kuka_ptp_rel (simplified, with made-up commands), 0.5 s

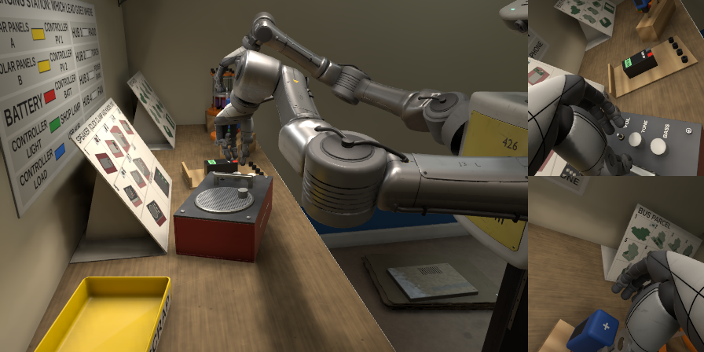R joints 54 83 -20 77 69 -87 24, 637 -682 1078, -1 1 -100, 93 -38 -1, 74, tips 11 6 134, 25 96 136, 6 96 135, -11 97 131. L joints 90 16 -58 88 71 -73 31, 619 -220 985, -2 1 -100, -53 85 2, 34, tips 14 -25 134, 26 -76 135, 7 -76 135, -11 -44 72. Torso joints 580. Base. Camera 615 645 1271, -7 -93 -36, -100 6 2

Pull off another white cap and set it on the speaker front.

R: GRIP(74.9)
L: PTP_REL {A1 -0.69, A2 -1.53, A3 -0.98, A4 -1.40, A5 -1.32, A6 1.10, A7 -0.05}
L: GRIP(34.2)
